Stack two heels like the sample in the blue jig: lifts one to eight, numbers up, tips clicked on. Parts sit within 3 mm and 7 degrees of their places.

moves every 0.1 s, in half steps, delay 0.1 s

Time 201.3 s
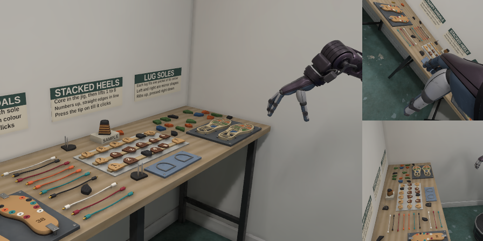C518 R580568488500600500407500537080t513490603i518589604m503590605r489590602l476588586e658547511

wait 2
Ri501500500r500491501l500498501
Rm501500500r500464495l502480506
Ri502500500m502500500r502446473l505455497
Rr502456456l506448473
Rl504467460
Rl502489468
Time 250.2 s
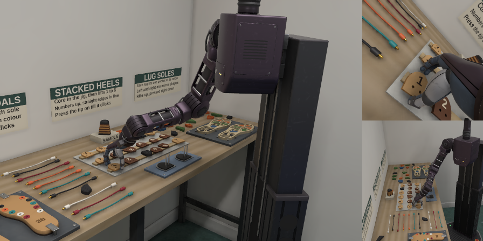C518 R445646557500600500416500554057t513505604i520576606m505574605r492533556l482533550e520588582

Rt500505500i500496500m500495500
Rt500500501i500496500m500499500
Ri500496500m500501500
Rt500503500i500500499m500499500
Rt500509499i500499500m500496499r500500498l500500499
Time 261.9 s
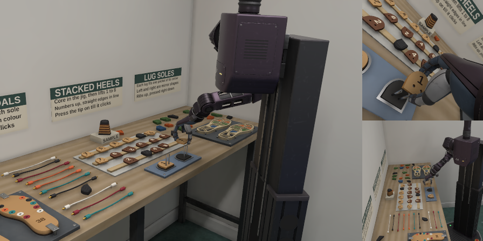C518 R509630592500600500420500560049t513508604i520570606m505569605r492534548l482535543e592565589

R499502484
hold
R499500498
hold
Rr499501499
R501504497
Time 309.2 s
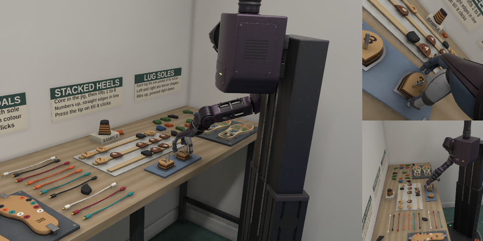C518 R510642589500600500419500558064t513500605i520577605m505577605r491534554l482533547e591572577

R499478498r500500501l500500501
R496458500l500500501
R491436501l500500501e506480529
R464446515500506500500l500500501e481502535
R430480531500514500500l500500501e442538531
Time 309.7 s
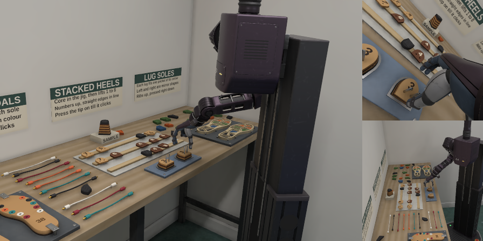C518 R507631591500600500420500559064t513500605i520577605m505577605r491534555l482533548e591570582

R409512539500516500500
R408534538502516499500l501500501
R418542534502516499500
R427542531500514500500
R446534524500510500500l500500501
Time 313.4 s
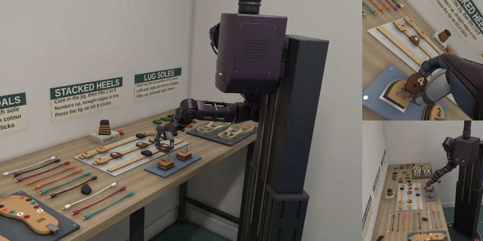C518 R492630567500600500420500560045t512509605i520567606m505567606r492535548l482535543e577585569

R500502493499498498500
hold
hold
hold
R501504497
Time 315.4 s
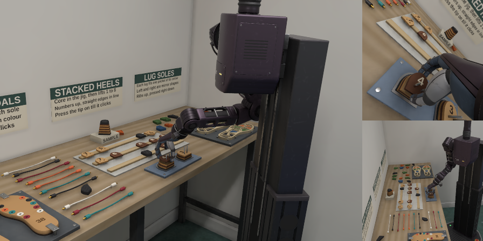C518 R493639565500600500419500559045t511509604i520567606m506567605r492536546l481535542e575585573

R499510498t502513499i499494499e495498510
R499510498e498500504
Re500502500
hold
hold
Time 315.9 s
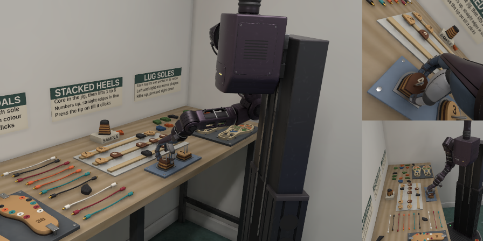C518 R493640565500600500419500559045t512509604i520566605m506567605r492536546l481535542e575585575

hold
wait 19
Rt502511499i499495499m500495499
Rt501505500i500498500m500498500
Rt500499500i500501500m500501500
Rt499497500i500503500m500503500
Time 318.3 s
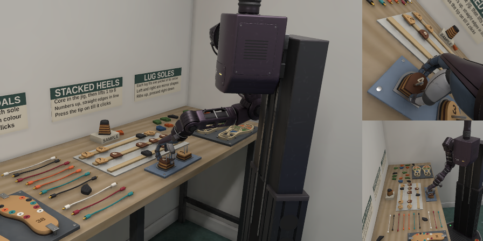C518 R493640565500600500419500559046t513508604i520567605m506567605r492536546l481535542e575585575

Rt499495500i500505500m500505500
Rt500491500i500511500m500510500r500498502l500499503
Rt500494500i500508500r500498505
Rt501497500r500499504l501498505
Rt501501500m499501500r500500506l501499502
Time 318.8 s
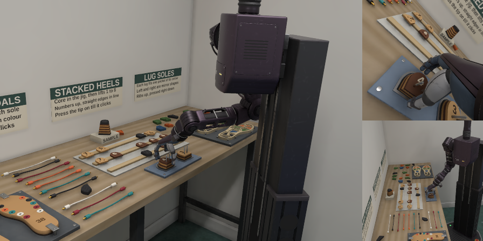C518 R493640565500600500419500559064t512500604i520577605m506577605r492534550l481534545e575585575

Rr500500504
Rt500501500r500500504l500500501
R499490498
R499476498
R496458505l500500501
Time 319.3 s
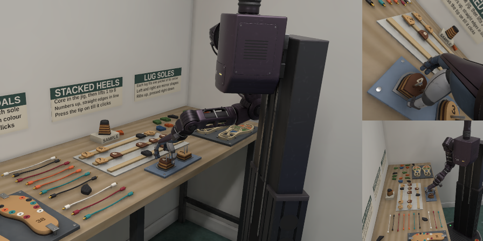C518 R493639565500600500419500559063t513501604i520577605m505577605r492534555l482533548e575585575

R490444513l500500501e503498498
R474458542l500500501e490500513
R457484571500498500500l501500502
R448506588500496500500
R445518590
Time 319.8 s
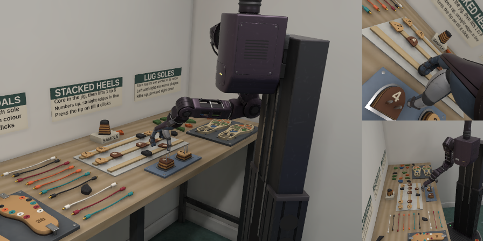C518 R485631579500600500418500557063t513501604i520577605m505577605r492534555l482533550e570584583

R447524586501498502500
R447524586501496502500
R450524587
R450526587502498499500e450484552
R451524581502496499500
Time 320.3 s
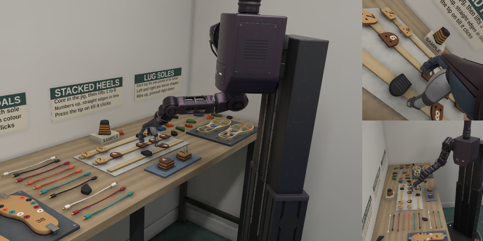C518 R472637600500600500417500556063t513501604i520577605m505577605r492534556l482533550e560582594

R456522574
R468516555501498502500
R480508533
R491504515
hold
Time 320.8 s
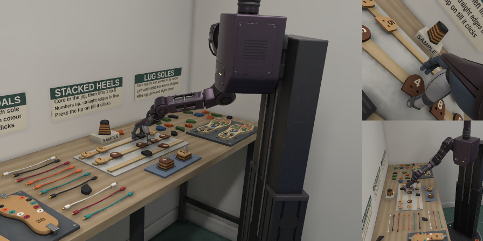C518 R464642616500600500416500554063t513501604i520577605m505577605r492534556l482533550e549579603

hold
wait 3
R502498499
R503498498
hold
hold
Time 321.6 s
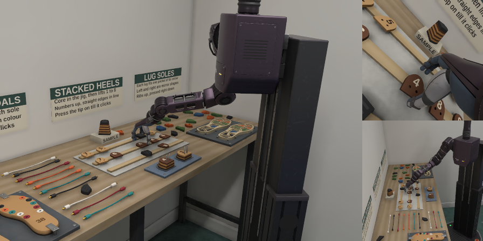C518 R464642616500600500416500554063t513501604i520577605m505577605r492534556l482533550e549579603

hold
R498514497t500505500i500495500m500495500
R498526497
R498520497t500505500i500495500m500495500
Rt500505500i500495500m500495500
Rt500505500i500495500m500495500
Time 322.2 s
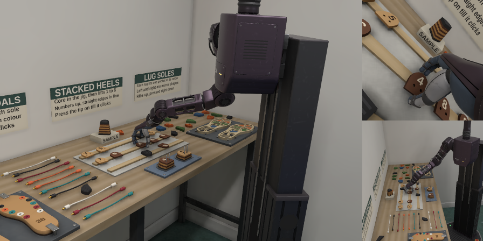C518 R464645616500600500416500554054t513505604i520573605m505573605r492534556l482533550e548580601

Rt500505500i500495500m500495500
Rt500505500i500495500m500495500
Rt500501500i500499500m500499500
Rt500506500i499498500m500498500r500500499l500500499
Rt500511499i499496500m500496499r500500497l500500498
R502500499t501514499i499495500m500495499
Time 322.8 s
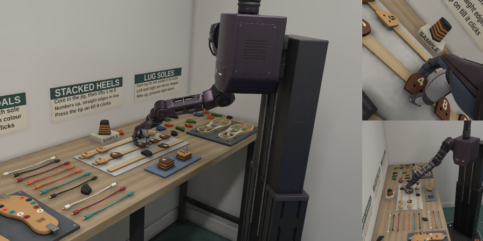C518 R464645616500600500416500554047t513508605i520568605m505568606r492534555l482533550e548580601

R502498499t501512499m500494499l500500498
R501488497t501513498i500493499m500493498r500500498l501500498
R504476495r500500498
R526466484500502500500t500512499r500500498l500500498
R551462469r500500498l500500498
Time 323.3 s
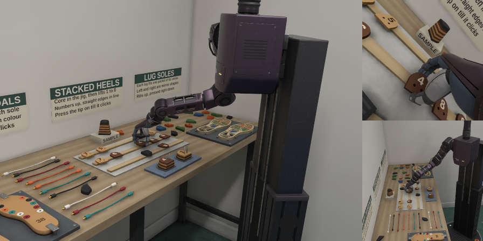C518 R464643616500600500416500554044t513510604i520567605m505568605r492534552l483533547e549580602

R573466455500502500500
R586470449500504500500t501514498m500494499r500500498l500501498
R590474447
R590476447499504498500e585476471
R589476446t501513499r499501499l500501499e583472468
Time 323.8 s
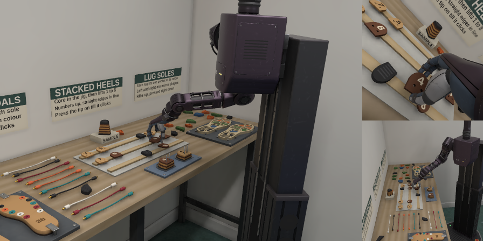C518 R483634605499600500417499556044t513510604i521567605m505568605r492534549l482534544e569576597

R587478447500502500500e583470459
R582488450500504500500e577472450
R575498454
R553502468r500501499
R531504478
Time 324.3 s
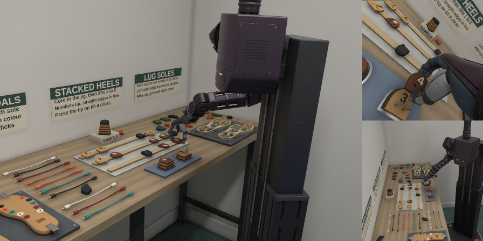C518 R506630592500600500419500559044t513510605i521567605m505568605r491535548l482535543e590569585

R513504487
hold
R499500498
hold
hold
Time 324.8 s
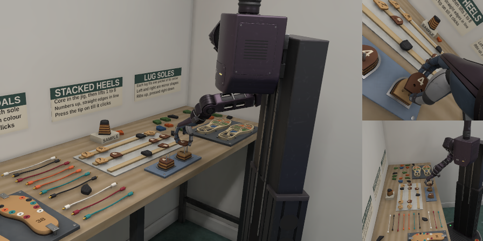C518 R510630589500600500419500559044t513510605i521567605m505568605r491535547l482535543e594567582

hold
R497500499
hold
R496500498
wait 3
R499502498
R501504494500502500500
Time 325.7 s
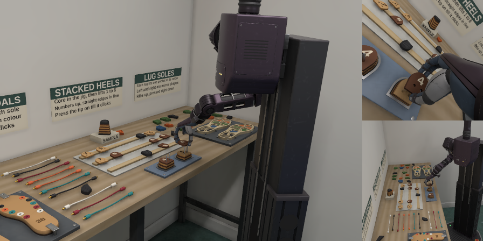C518 R510630589500600500419500559044t513510605i521567605m505568605r491535547l482535543e594567582

R501506494
R500508496
R498510497
R499512498
R497512499
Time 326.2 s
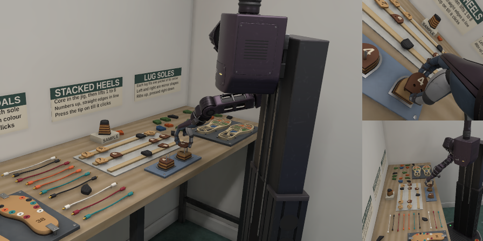C518 R510632589500600500419500559044t513510605i521567605m505568605r491535547l482535543e594568580

R497510499
R499510498
R499510498
R498510497
R498512497
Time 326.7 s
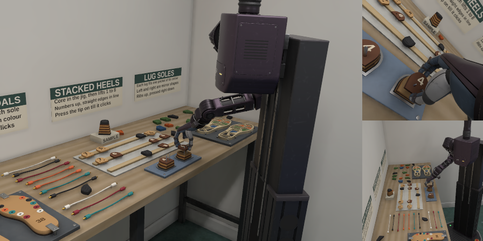C518 R510635589500600500419500559044t513510605i521567605m505568605r491535547l482535543e593569580

R499512498
R499510498
R498510497
R498510497
R499510498
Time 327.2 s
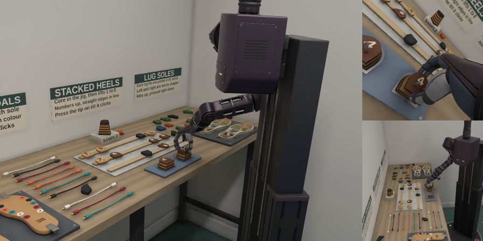C518 R510638589500600500419500559044t513510605i521567605m505568605r491535547l482535543e593570578

R499510498
R499508498
hold
hold
hold
hold
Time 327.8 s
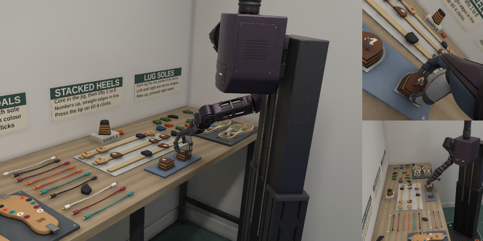C518 R510640589500600500419500559044t513510605i521567605m505568605r491535547l482535543e592571578

Rt502513498i498493499r500501499
Rt502510499i498495499m500495499
Rt500503500i500498500m500498500r500500499
Rt499499500i501501500m500501500r500499500
Rt499497500i501503500m500503500
Rt499495500i500505500m500505500
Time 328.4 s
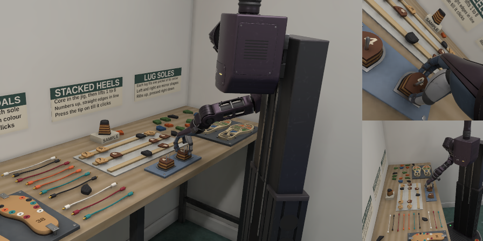C518 R510640589500600500419500559047t513508605i521568605m505568605r492535547l482535543e592571578

Rt500492500i500509500m500509500r500500503l500500502
Rt500494500m500507500r500499503l500499503
Rt500497500i499504500r500499506l500498505
hold
Rl500500502
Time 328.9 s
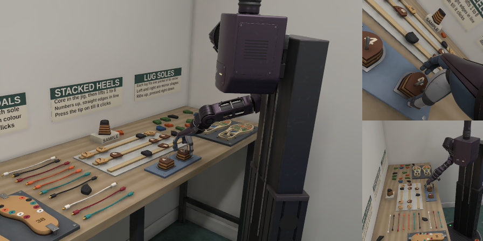C518 R510640589500600500419500559063t513501605i520577605m505577605r492534552l482533547e592571578

R499498498r500500502l501500501
R499486498r500500502l501500501
R496472498
R486454499l500500501e497490525
R466446502l500500501e483500534
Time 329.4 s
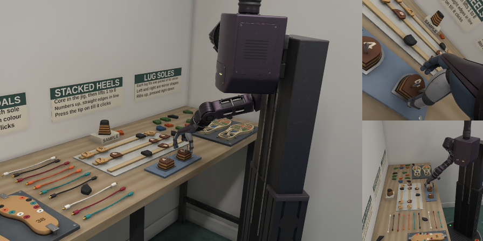C518 R510636589500600500419500559063t513501605i520577605m505577605r492534555l482533549e593570579

R433464506502502499500e450530533
R403488506
R388506508500502500500
R389514510
R390516509500502500500
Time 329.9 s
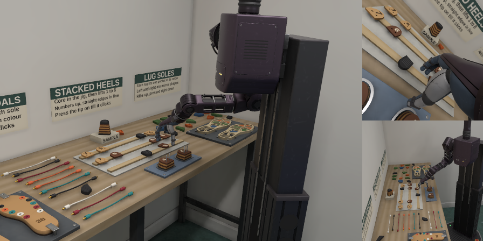C518 R485632591500600500420500560063t513501605i520577605m505577605r492534555l482533550e572582587

R390516509e392538508
R390516509500502500500e391528506
R391516510e394520499
R390516509501502502500e394514492
R391516506501502502500
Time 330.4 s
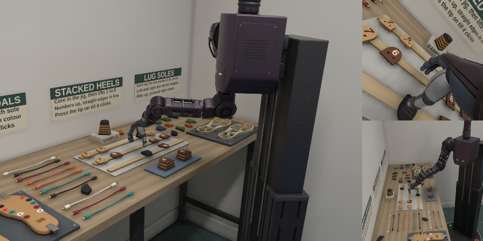C518 R459636594500600500421500562063t513501605i520577605m505577605r492534555l482533550e548589587

R392516508
R395516508500502500500
R399516508
R408514507501502502500
R434510503
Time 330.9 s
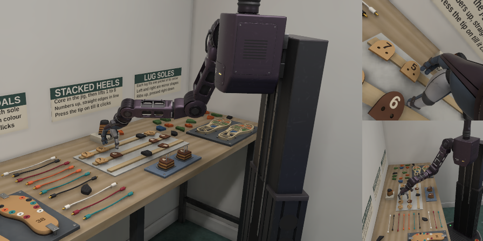C518 R431641597501600500422501563063t513501605i520577605m505577605r492534555l482533550e519588583

R461504501
R486502499
hold
R502498499
hold
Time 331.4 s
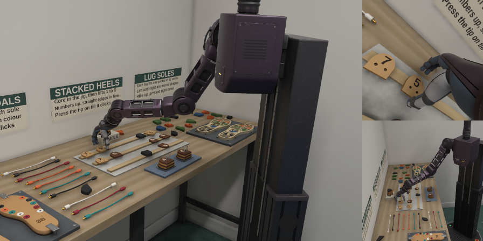C518 R423642598500600500423500563063t513501605i520577605m505577605r492534555l482533550e508585580

R501502497t500504500i500494500m501495500
R501514497
R501524497t500504500m500495500
R503518498t500504500i500495500m500495500
Rt500504500i500495500m500495500
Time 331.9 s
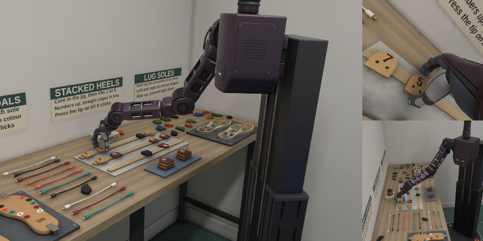C518 R423645598500600500423500563054t513505605i520571605m505572605r492534555l482533550e507585579

R502500499t500504500i500495500m500495500
Rt500504500i500495500m500495500
Rt500499500i500495500m500495500
Rt500501500i500499500m500499500
Rt500507500i500499500m500499500r500500499l500500499
Rt501514499i500498500m500498499r500500497l500500498
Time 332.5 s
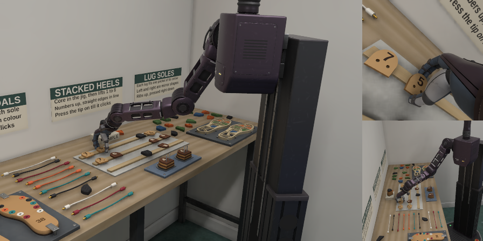C518 R423646598500600500423500563046t513506605i520565605m505566605r492534555l482533550e507585579

Rt501514499i500496500m500496499l501500498
R502496499t501513498i499493499m500493498l501500498
R502486499i499492499r500500498l501501498
R505476497m500492499r500500498
R528470485r500500498l500500498
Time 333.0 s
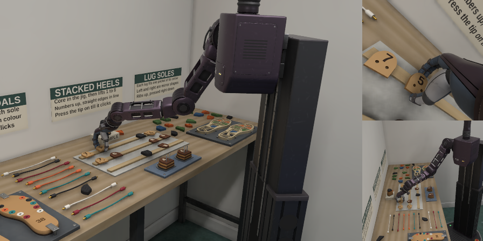C518 R423644598500600500423500563044t513510604i520566605m505566605r492534552l483533547e508585579

R556466473
R579472461500498500500t500513499r500500498l500500498
R590478456e591522510
R596482453499498498500
R596484453m500494498r500501498l500501499
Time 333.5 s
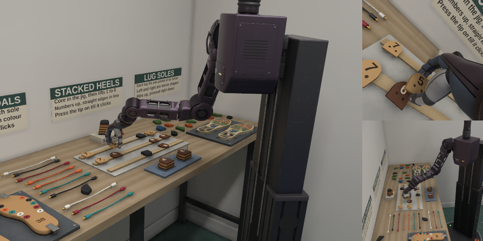C518 R441636589500600501422499563043t513509604i520565605m505566606r492534549l482534544e525590581

R596484453500498500500
R594484454500496500500
R597484452
R596484453
R596486453499498498500t501514499r499501499l500501499
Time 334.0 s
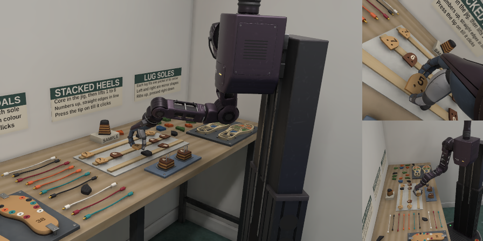C518 R466632577500600500421500561043t512509604i520565605m505566605r492535548l482534543e549592579

R592486455
R586492457500498500500
R577500462
R557504470500498500500
R533504482
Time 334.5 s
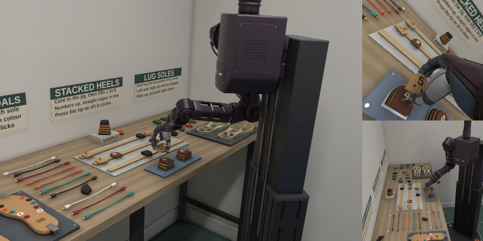C518 R489630567499600500420500560043t513509604i520565605m505566605r491536547l482535543e572587573

R514504492
R502502496
hold
hold
hold
R498504497
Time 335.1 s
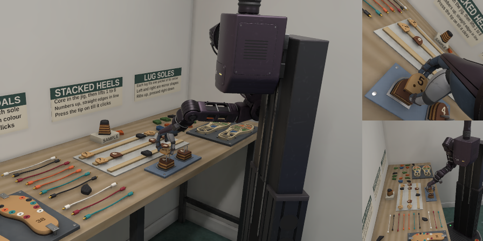C518 R492630565499600500419500559043t513509604i520565605m505566605r491536547l482535543e577585571

R500508496
R500510496
R499512498
R499512498
R499510498
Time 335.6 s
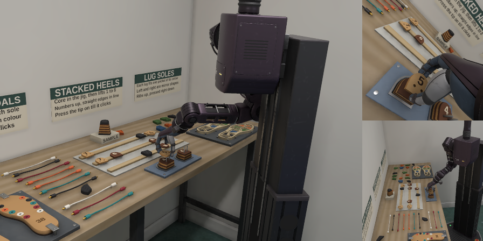C518 R492633565500600500419500559043t513509604i520565605m505566605r491536547l482535543e577585571

R499510498
R499510498
R499510498
R499510498
R499510498
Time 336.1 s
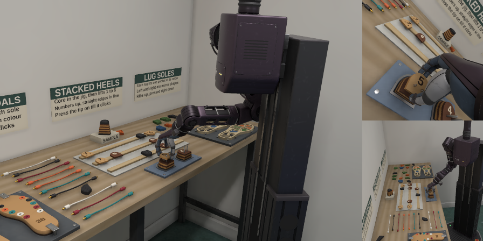C518 R493636565500600500419500559043t513509604i520565605m505566605r491536547l482535543e577585570

R499510498t502513499
R499512498e494500509
R499512498e492500517
R498510497e491500520
R498506497e492500514
